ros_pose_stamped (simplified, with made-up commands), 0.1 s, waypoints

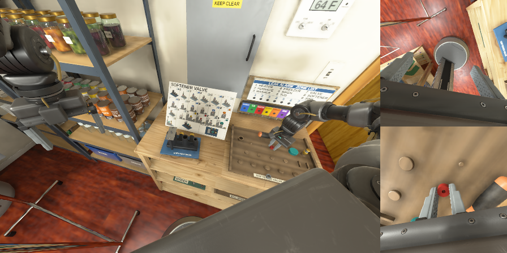R 349 -640 865, 0 0 -100, 99 15 0, 22. L 436 196 1232, -10 11 -99, 25 -96 -13, 110. Head -20 48. Camera 124 -27 1513, 63 -23 -74, -34 -94 0
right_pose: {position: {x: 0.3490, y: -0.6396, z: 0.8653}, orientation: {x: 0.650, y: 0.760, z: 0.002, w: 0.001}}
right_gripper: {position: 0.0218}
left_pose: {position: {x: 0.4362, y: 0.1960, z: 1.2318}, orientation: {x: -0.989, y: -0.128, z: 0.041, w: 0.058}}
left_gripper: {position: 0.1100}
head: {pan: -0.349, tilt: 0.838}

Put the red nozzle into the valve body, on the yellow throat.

right_pose: {position: {x: 0.3490, y: -0.6396, z: 0.8853}, orientation: {x: 0.651, y: 0.759, z: 0.002, w: 0.001}}
right_gripper: {position: 0.0160}
left_pose: {position: {x: 0.4356, y: 0.1962, z: 1.2322}, orientation: {x: -0.989, y: -0.128, z: 0.041, w: 0.058}}
head: {pan: -0.343, tilt: 0.840}
